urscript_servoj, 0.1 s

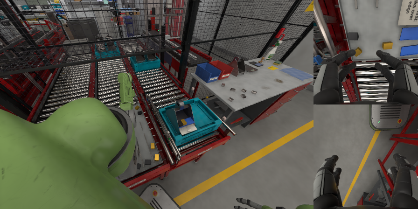R joints 19 -38 63 92 107 163 -2, 354 -291 98, 0 0 -100, 0 100 0, 126, tips 18 -74 147, 18 74 147, -18 74 147, -18 -74 147. L joints 54 22 48 37 135 128 50, 409 652 135, 6 7 -100, -86 50 -1, 48, tips 18 32 147, 18 -32 146, -18 -32 146, -18 32 146. Torso joints 723. Base. Head 43 46. Camera 91 57 771, 51 47 -72, 68 -73 0
servoj([0.3354, -0.6571, 1.1006, 1.6112, 1.8699, 2.8378, -0.0375]) # right
rq_move(0) # right
set_thumb([0.018, -0.074, 0.147]) # right
set_index([0.018, 0.074, 0.147]) # right
set_middle([-0.018, 0.074, 0.147]) # right
set_ring([-0.018, -0.074, 0.147]) # right
servoj([0.9466, 0.3864, 0.8428, 0.6422, 2.3528, 2.2253, 0.8774]) # left
rq_move(157) # left
set_thumb([0.018, 0.032, 0.147]) # left
set_index([0.018, -0.032, 0.146]) # left
set_middle([-0.018, -0.032, 0.146]) # left
set_ring([-0.018, 0.032, 0.146]) # left
set_torso([0.723])
set_base([0.000, 0.000, 0.0000])
set_head([0.7503, 0.7990])

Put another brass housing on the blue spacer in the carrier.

servoj([0.3350, -0.6565, 1.1005, 1.6102, 1.8692, 2.8375, -0.0373]) # right
servoj([1.0274, 0.4331, 0.7314, 0.6402, 2.4100, 2.1179, 0.9294]) # left
rq_move(158) # left
set_thumb([0.018, 0.033, 0.147]) # left
set_middle([-0.018, -0.032, 0.147]) # left
set_ring([-0.018, 0.032, 0.147]) # left
set_base([0.000, 0.000, 0.0001])
